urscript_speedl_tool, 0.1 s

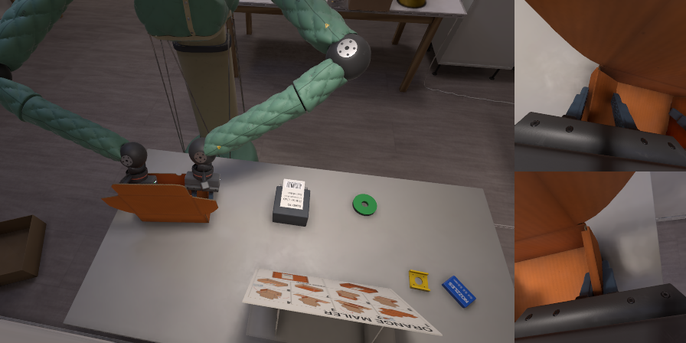R -434 938 498, -2 90 -45, -100 -1 4, 9. L -214 901 483, -12 90 -42, -99 -12 3, 42. Base. Camera 959, -2 82 57, 100 3 0

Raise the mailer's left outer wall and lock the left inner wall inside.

speedl(in_tool([0.000, 0.000, 0.000, 0.00, 0.00, 0.00]), a=5) # right
rq_move(237) # right
speedl(in_tool([-0.013, 0.000, 0.019, 0.29, 0.13, 0.16]), a=5) # left
rq_move(160) # left
set_base([0.000, 0.000, 0.00])
